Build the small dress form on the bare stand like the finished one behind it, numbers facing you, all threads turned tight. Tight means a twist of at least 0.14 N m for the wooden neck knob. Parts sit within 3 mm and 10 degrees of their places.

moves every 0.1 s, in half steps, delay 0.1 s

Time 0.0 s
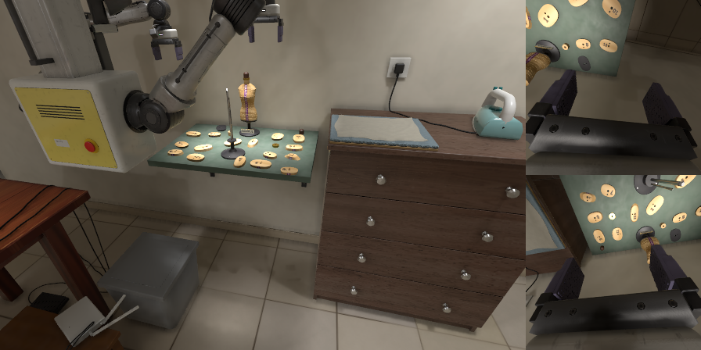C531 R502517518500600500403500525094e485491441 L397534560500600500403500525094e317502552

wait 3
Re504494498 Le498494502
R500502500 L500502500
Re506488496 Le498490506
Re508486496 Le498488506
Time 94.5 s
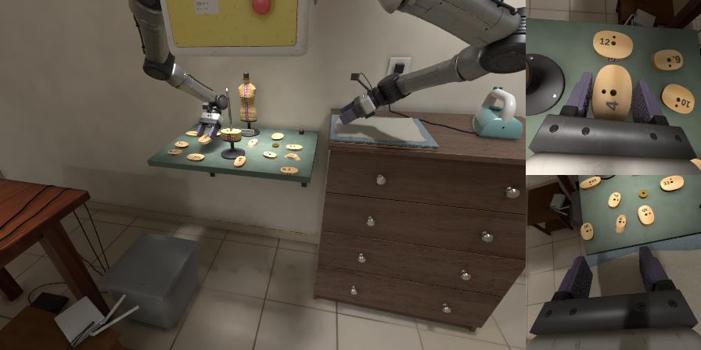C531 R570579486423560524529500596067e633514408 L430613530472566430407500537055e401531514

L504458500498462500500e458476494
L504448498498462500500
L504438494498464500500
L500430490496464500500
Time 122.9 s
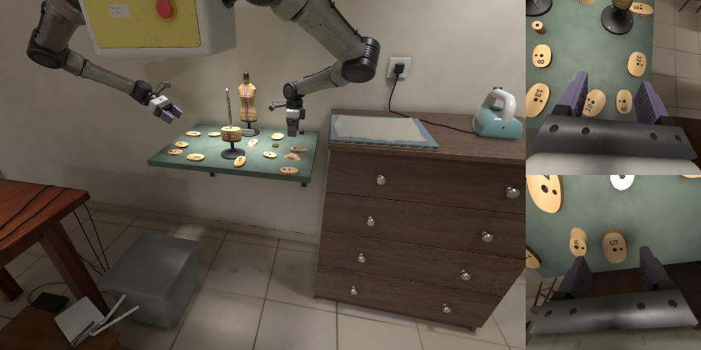C531 R531609522500600500524500597068e570528461 L400591535577561480475500403066e313516502

R520522494500504500500
R508512500
hold
hold
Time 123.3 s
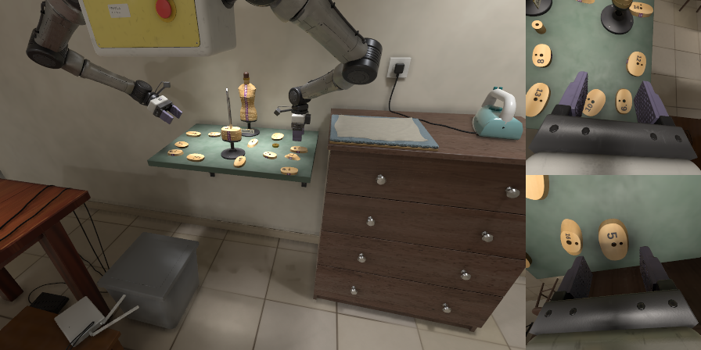C531 R536613521500600500526500597068e571528458 L400591535576561480475500403066e313516502

hold
R504526498
R508550498500500500497
R506564496
R502562500
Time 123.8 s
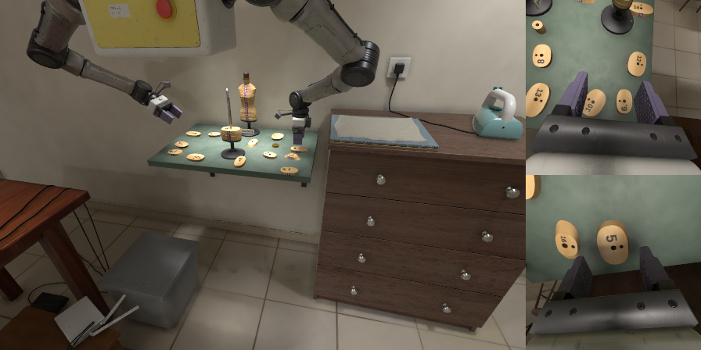C531 R536619521500600500526500597068e569531459 L400591535576561480475500403066e313516502

R500548500500500500497
R500530500
R502514500e496502508
hold
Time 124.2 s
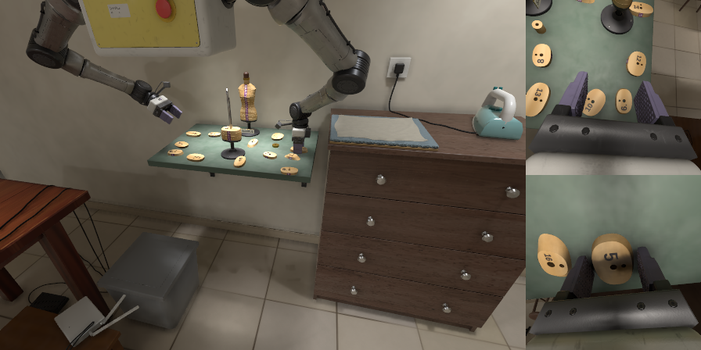C531 R537629521500600500526500597062e564536460 L400591535576561480475500403066e313516502

hold
R502502500500500500497
hold
R500502500500500500497
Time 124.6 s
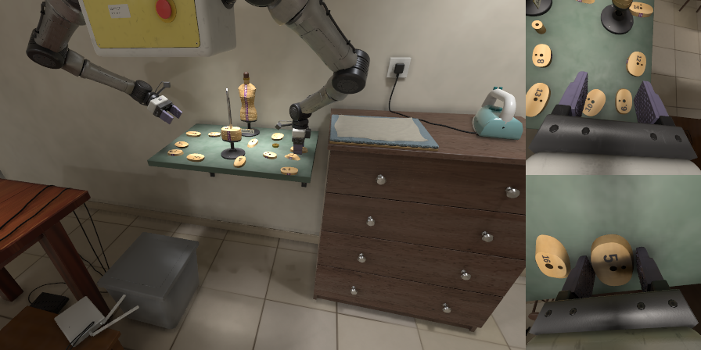C531 R537629521500600500526500597060e565535461 L400591535576561480475500403066e313516502

hold
R500502500500500500497
hold
R500502500500500500497
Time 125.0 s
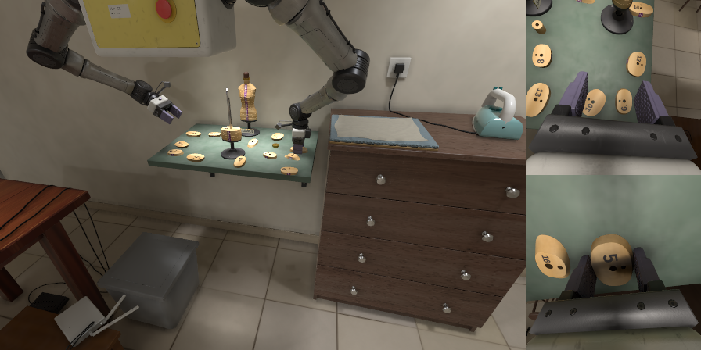C531 R537629521500600500526500597054e564535461 L400591535577561480475500403066e313516502

hold
hold
hold
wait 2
R492480492
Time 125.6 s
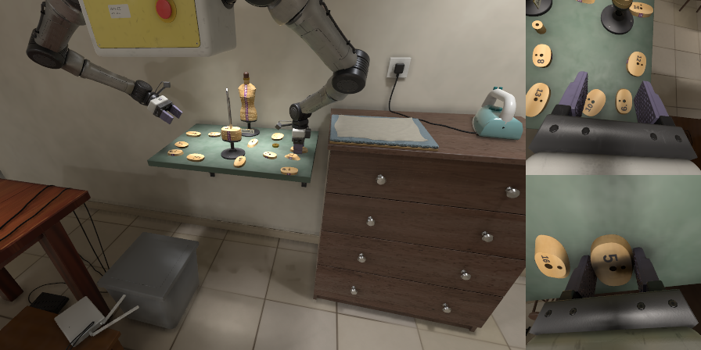C531 R537629521500600500526500597053e564535461 L400591535577561480475500403066e313516502

R482458480
R462456460
R440470442
R424498430
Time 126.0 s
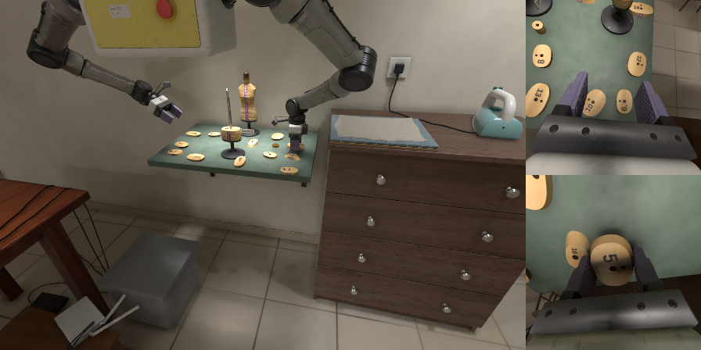C531 R531622515500600500526500597053e568533457 L400591535577561480475500403066e313516502

R420518428e486524480
R416520430e480528484
R418512432e480530484
R428512438e476534478
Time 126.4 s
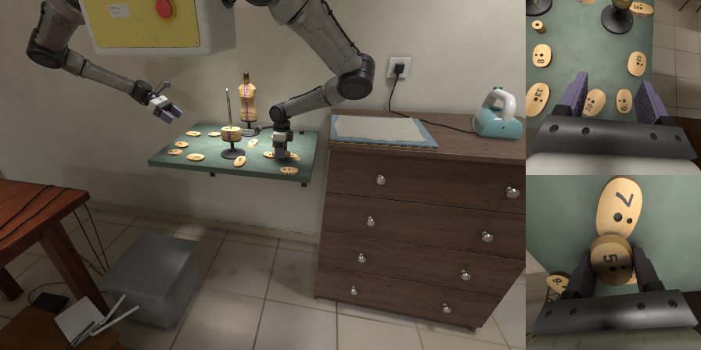C531 R513624500500600500526500597053e566537452 L400591535576561480475500403066e313516502

R442516450e470540466
R464520468e470538462
R482522482e476530468
R494514492e486516482
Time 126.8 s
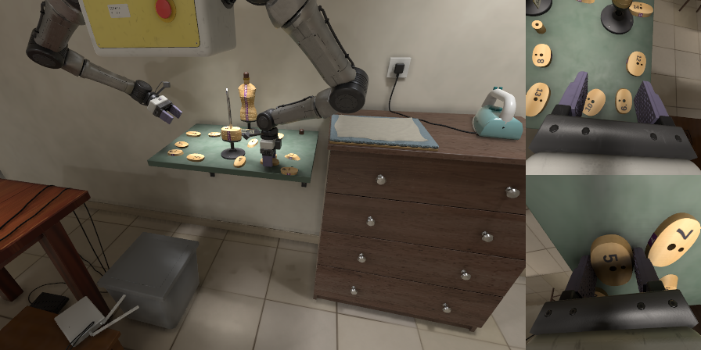C531 R502628490500600500526500597053e560545445 L400591535576561480475500403066e313516502

hold
hold
hold
R500502500500498500510
hold
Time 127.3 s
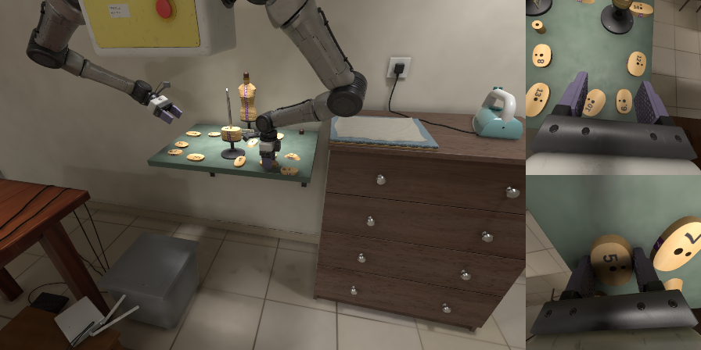C531 R502629490500600500526500597053e559547443 L400591535576561480475500403066e313516502

R500500500500500500500
hold
hold
hold
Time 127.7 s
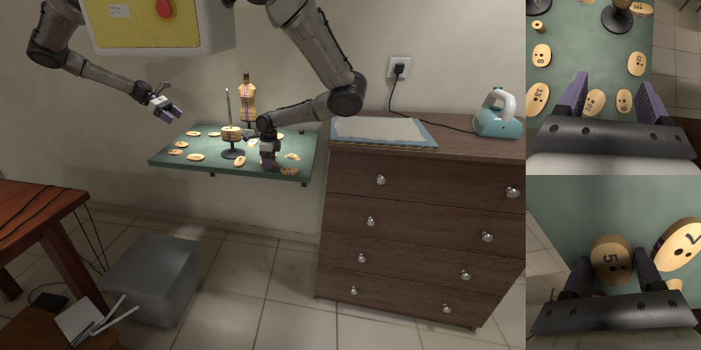C531 R502629490500600500525500597062e559547443 L400591535576561480475500403066e313516502

R500498500
R500480500
R500462500
R502454500
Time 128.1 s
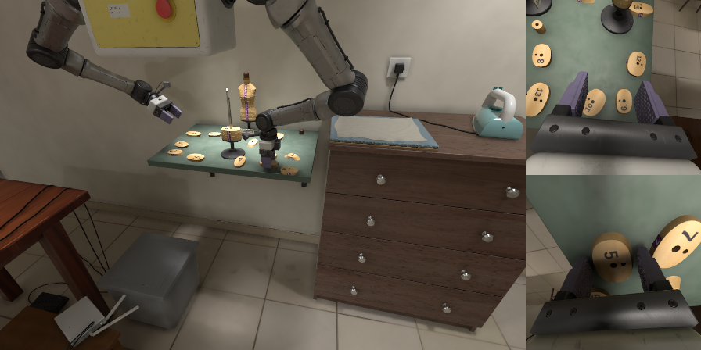C531 R502626490500600500525500597063e559547443 L400591535576561480475500403066e313516502

R502458500
R500476502
R500492502
hold
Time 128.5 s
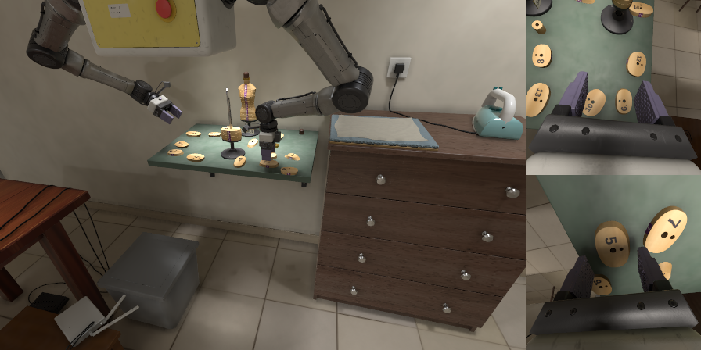C531 R502619490500600500525500597063e562545442 L400591535577561480475500403066e313516502

hold
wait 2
R498496496502500508505
R498492494504500516500
R498484488506500522500
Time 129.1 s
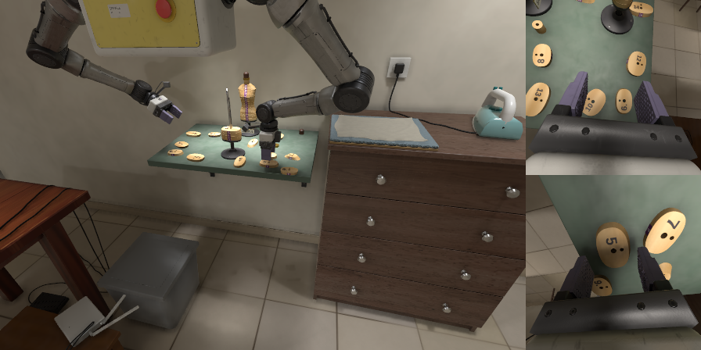C531 R501619489496600501525500597063e563544442 L400591535576561480475500403066e313516502

R496478488506500528500e534472474
R500478494506500532500
R506480504508500534500
R506486508508500534500
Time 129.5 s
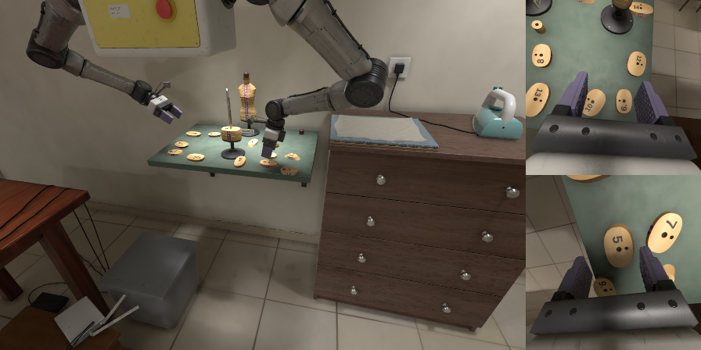C531 R501614488475597506525500597068e569539436 L400591535577561480475500403066e313516502

R504488510508500534500
R502490510510500534500
R500490506510500534500
R498492502508500534500
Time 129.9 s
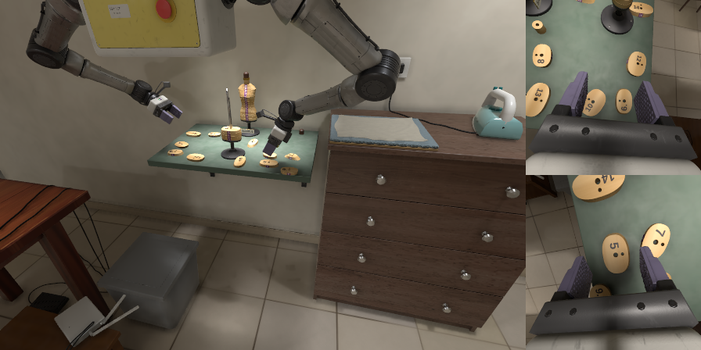C531 R502612490451586513525500597068e574533432 L400591535577561480475500403066e313516502

R496492502508500534500
R498494500508500532500
R500496498508500530500
R500500498506500526500
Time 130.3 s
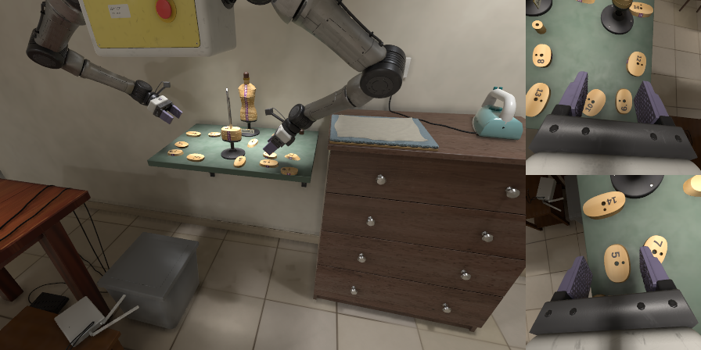C531 R502610490432571518525500597068e576531430 L400591535577561480475500403066e313516502

R500506498506500522500
R498510498504500516500
R498512498502500510500
R500508500502500506500e496506500
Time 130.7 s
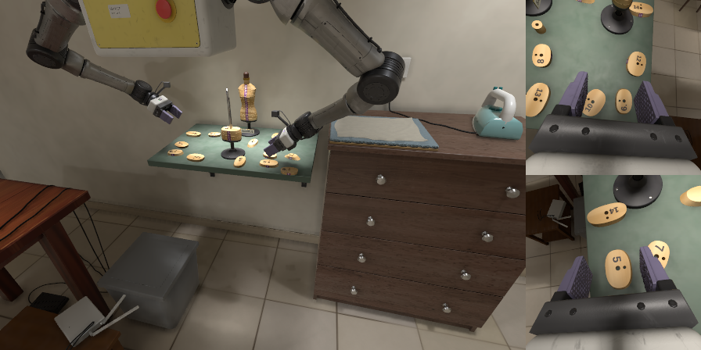C531 R502612490423560520525500597068e573534426 L400591535576561480475500403066e313516502

Re500500504
hold
hold
R494520500
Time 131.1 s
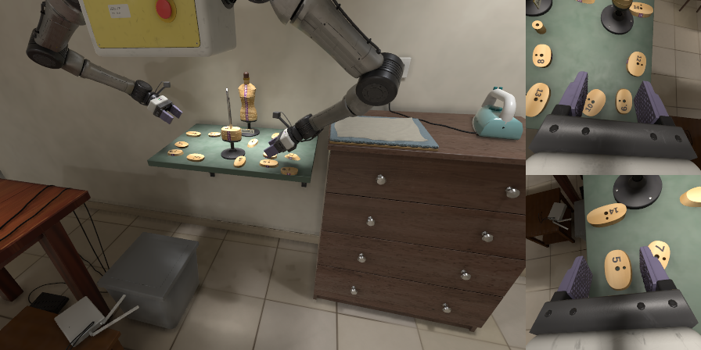C531 R502612490421558521525500597068e573535426 L400591535576561480475500403066e313516502

R490540502500500500497
R488552502
R496552502
R500540500500500498497
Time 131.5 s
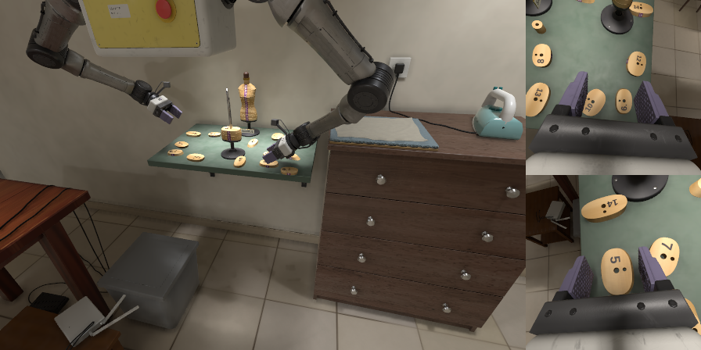C531 R500621490421558520525500597065e568540427 L400591535576561480475500403066e313516502

R502524500
R500512500
hold
hold
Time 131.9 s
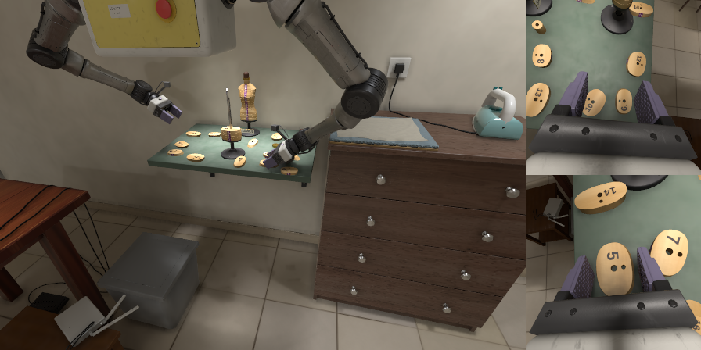C531 R500625490421559520525500597062e565543427 L400591535576561480475500403066e313516502

R500502500500500500497
R500502500500500500496
hold
R500502498500500498497
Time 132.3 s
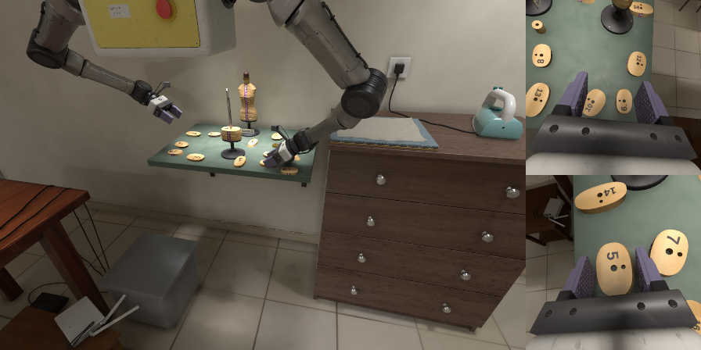C531 R500625490421558520525500597058e565544427 L400591535576561480475500403066e313516502

hold
R500502500500500500497
hold
R500502500500500500497
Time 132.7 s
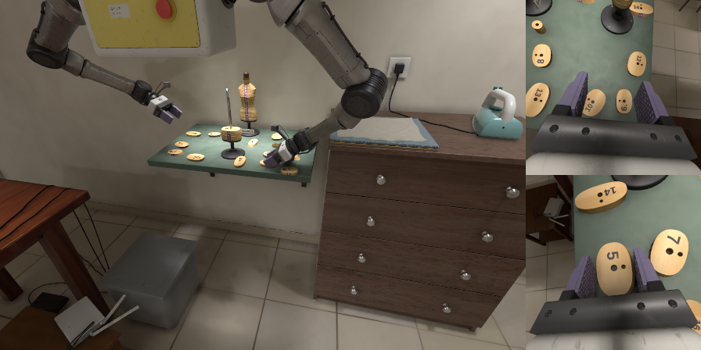C531 R500625490421558520525500597053e565543427 L400591535577561480475500403066e313516502

hold
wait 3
R498476502
R496448504
R492420510
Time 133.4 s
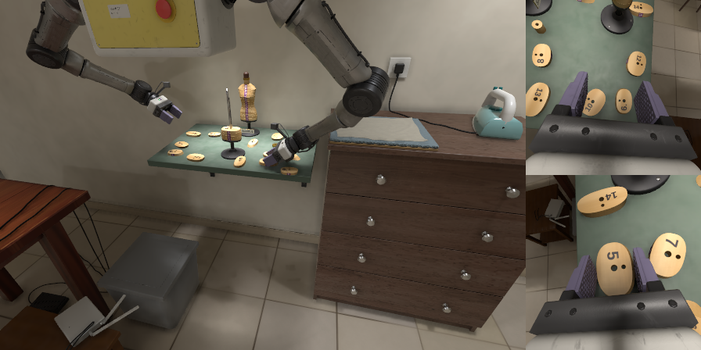C531 R500622490421559520525500597052e566542427 L399591535576561480475500403066e313516502

R486402514
R480394516
R474394514
R462398510e528456526
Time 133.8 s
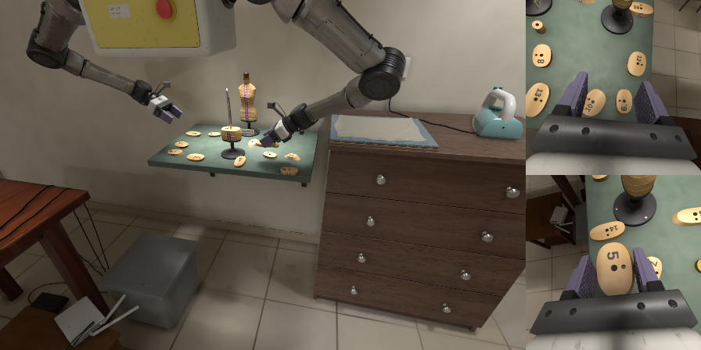C531 R497601493422559520525500597052e575532429 L400591535577561480475500403066e313516502

R450404506
R442406506
R440406508
R446406514
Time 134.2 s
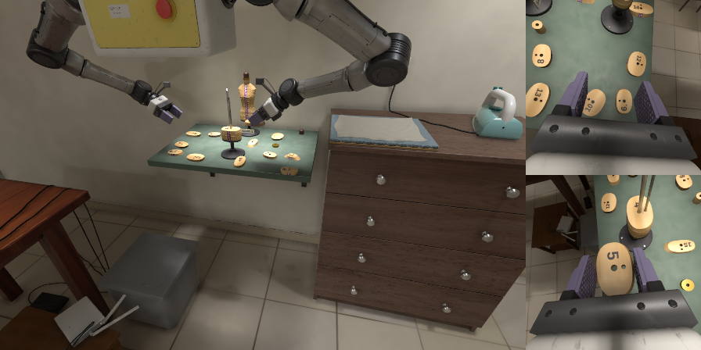C531 R486580495422559520525500597052e580525434 L400591535577561480475500403066e313516502

R450404520
R452404524
R450408532500498500500
R446420546
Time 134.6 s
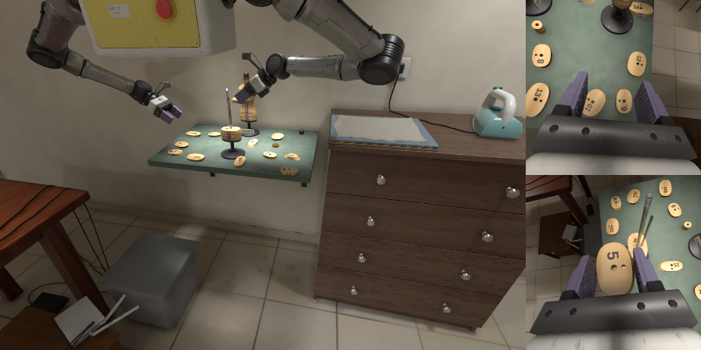C531 R475559500422559520525500597052e578525442 L400591535576561480475500403066e313516502

R444436560e462516588
R450468562
R458494558
R470510544
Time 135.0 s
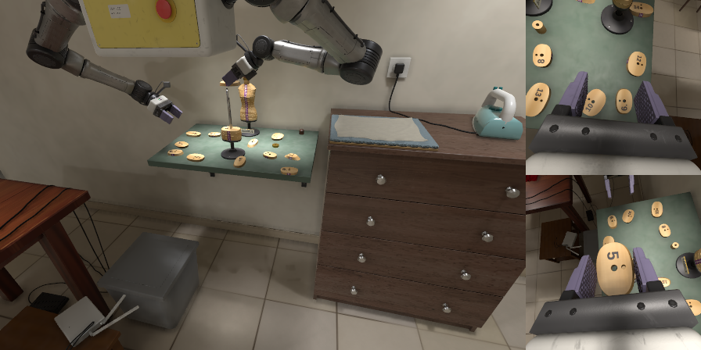C531 R464548512422559519524500597052e570529459 L400591535576561480475500403066e313516502

R482512528
R494510512
hold
hold
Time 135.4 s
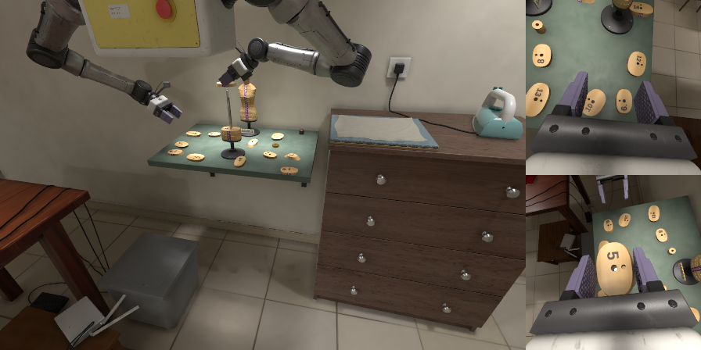C531 R460550517422559519524500597052e565532465 L400591535576561480475500403066e313516502

hold
R500504500
R500508500500502500500
R500512500
R500512500
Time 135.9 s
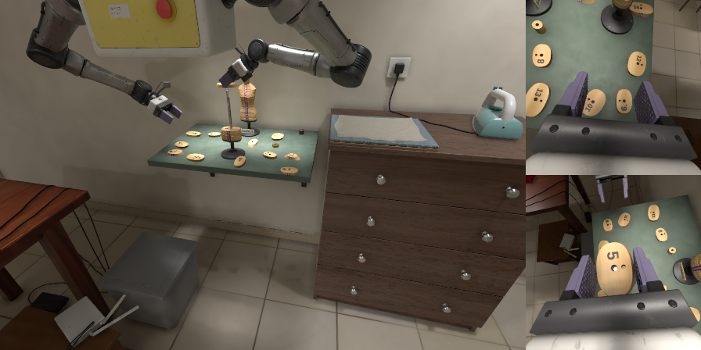C531 R460551517422559520525500597052e565532465 L400591535576561480475500403066e313516502

R500512500
R500512500
R500508500
hold
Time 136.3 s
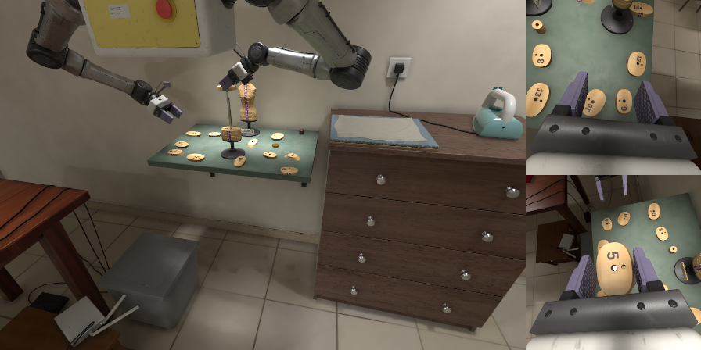C531 R460554517422559520525500597052e565533464 L400591535576561480475500403066e313516502

hold
R500502500
R500506500
R500508500
R500510500
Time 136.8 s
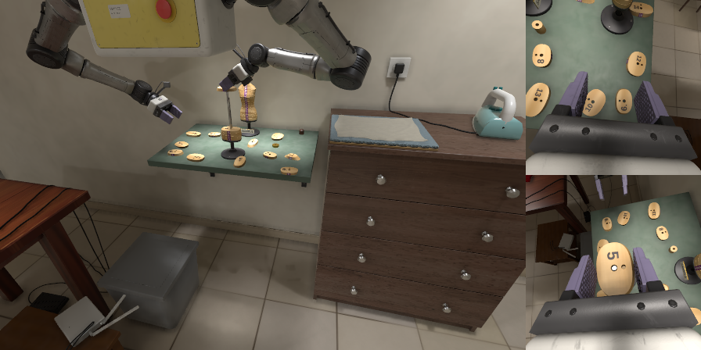C531 R460555517422559520525500597052e565534463 L400591535576561480475500403066e313516502

R500510500
R500508500
R500504500
R500502500
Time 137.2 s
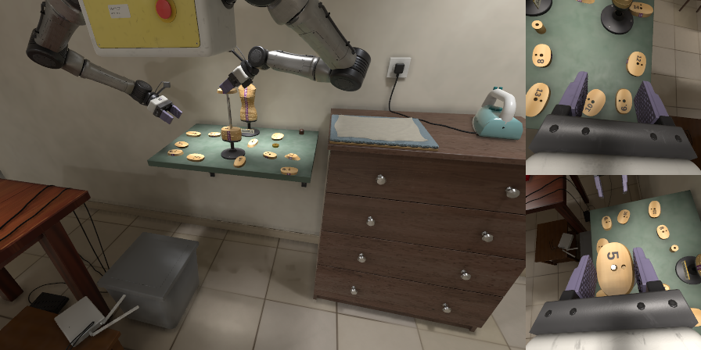C531 R460557517422559520525500597052e564534463 L400591535576561480475500403066e313516502

hold
hold
R500522500
R500548500
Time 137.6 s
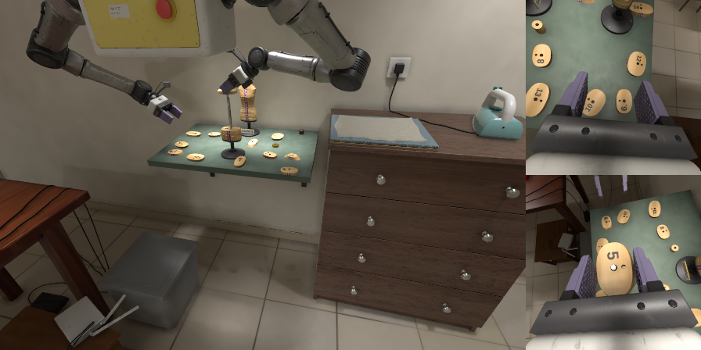C531 R460557518422559520525500597052e564534463 L400591535576561480475500403066e313516502

R500570500e492516488
R500584500
R500596500
R500600500
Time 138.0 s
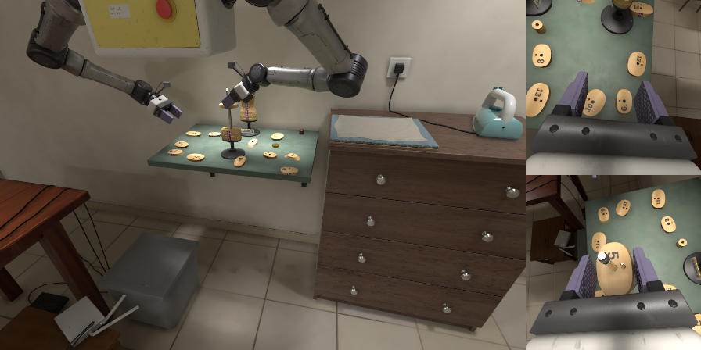C531 R460574518422559520525500597052e562538460 L400591535576561480475500403066e313516502

R500588500500500500500
R500572500
R502552500
R502534500500500500510e492504504
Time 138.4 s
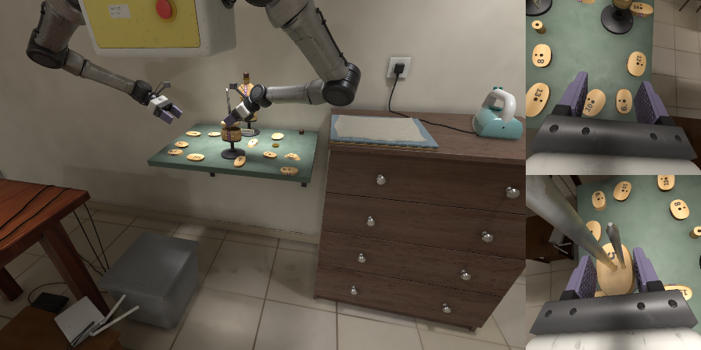C531 R460592517421559520524500597052e558544458 L400591535576561480475500403066e313516502

R500518500
hold
hold
R500500500
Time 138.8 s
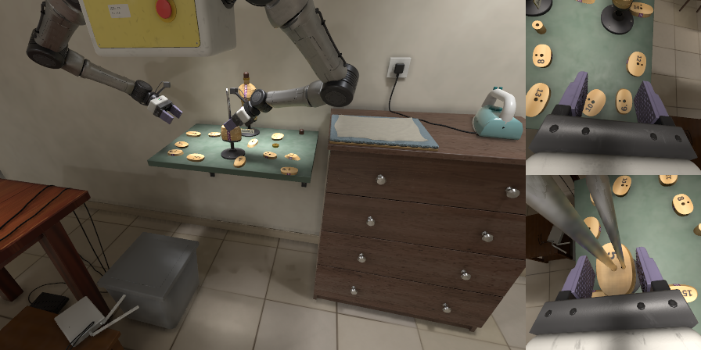C531 R460595517421559520524500597062e557544458 L400591535576561480475500403066e313516502

hold
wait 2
R520490496 L496520488500498500497
R544482490500502500500 L490540474500498498500
R566476486500506500500 L488556458500496496500
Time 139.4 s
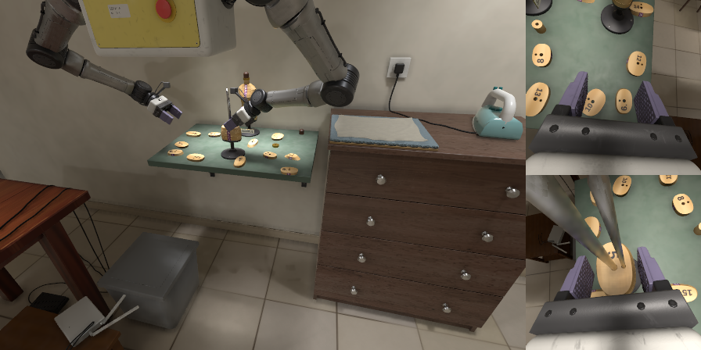C531 R462594517421559520524500597062e558544457 L399593534577561481475500403066e313516501

R576476484500510502500 L484562450500494496500
R568484490500516502500 L482562456500492498500
R554496494500518502500 L488554466500494498500
R536500500500516502500 L492542482
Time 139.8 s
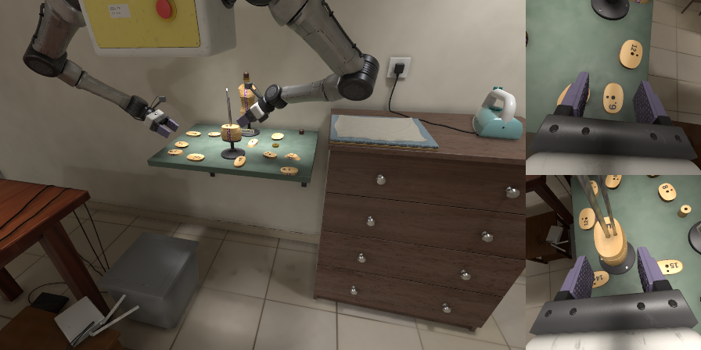C531 R477590514423558526532500595062e568537448 L396606525579559484479500402063e313522495

R522502502500510500500 L496528494500498500500
R508502502500504500500 L500514500
hold
hold
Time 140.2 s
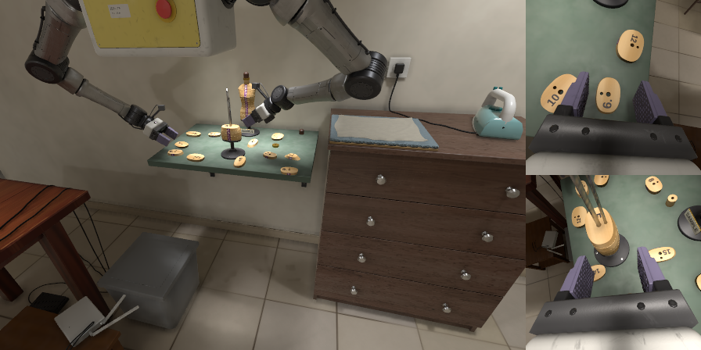C531 R482590514425558532539500592062e570536444 L395612522580559485481500402063e314527493

R500500500
L500504500
L504520498500502500500
L510538498500502500497
L508550498
